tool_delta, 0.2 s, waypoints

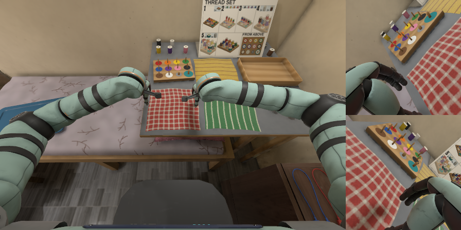R 102 479 384, 0 100 0, -1 0 100, 51, tips 13 8 105, 18 71 105, 4 71 105. L -111 453 377, 0 100 0, 0 0 -100, 51, tips 13 -8 105, 18 -71 105, 4 -71 105. Base. Head 0 50. Camera 544, 0 85 53, 100 0 0

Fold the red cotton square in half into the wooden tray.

R501500519500500500500t500500500i500500500m500500500 L510496534501501500500t500500500i500500500 B500500500
